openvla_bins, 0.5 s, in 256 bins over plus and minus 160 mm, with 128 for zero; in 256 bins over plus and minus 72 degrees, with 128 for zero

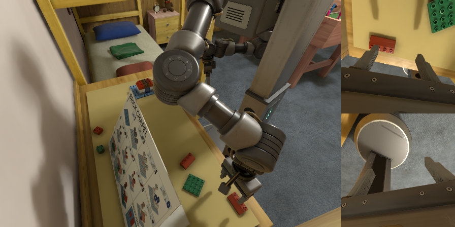R 242 -225 1107, 19 68 71, 14 -73 67, 110. L 207 249 583, 1 69 72, -44 -65 63, 82. Base. Camera 665, -1 -69 -72

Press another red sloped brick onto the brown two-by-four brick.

128 128 128 128 128 128 255 142 152 119 128 128 128 189 128 128 128
